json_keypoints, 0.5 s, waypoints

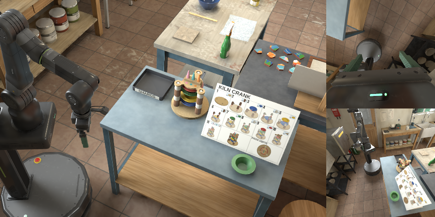R 405 -285 364, 0 0 -100, 0 -100 0, 110. Base. Camera 632 -1195 1531, 6 66 -75, 100 -5 3
{"arm": {"points": [405.2, -284.7, 483.6, 405.2, -219.7, 363.6, 405.2, -349.7, 363.6]}, "base": [0.0, 0.0, 0.000]}

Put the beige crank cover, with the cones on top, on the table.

{"arm": {"points": [405.6, -285.4, 483.3, 405.5, -220.3, 363.4, 405.5, -350.3, 363.3]}, "base": [53.0, -124.7, 0.280]}
